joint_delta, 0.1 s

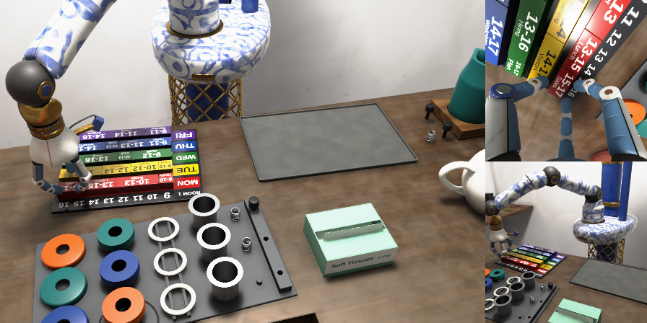R joints 8 63 -21 60 18 65 -38, 614 -199 49, -9 -2 -100, 98 18 -9, 39, tips 0 -39 144, 19 11 147, -19 12 146. Torso joints 494. Base. Camera 1272 171 706, -75 -2 -66, -4 100 1

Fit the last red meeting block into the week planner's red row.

R497474497508494518501499t500503502i500500500m500500500 B500500500
